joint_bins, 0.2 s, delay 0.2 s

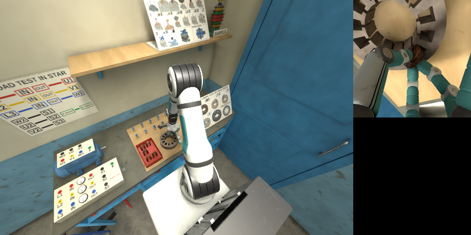R joints 18 34 121 0 25 56, 476 -136 77, 0 0 -100, 27 -96 0, 14, tips 0 -12 146, 109 -35 132, 8 14 146, -8 14 146, -111 -36 131. Torso joints 791. Base. Camera 8 142 886, 55 -37 -75, -56 -83 0

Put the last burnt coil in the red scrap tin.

128 122 129 128 132 128 17 128 128 128 125 129 130 129 128 129 127 128 129 131 129 131 128 128 128 128
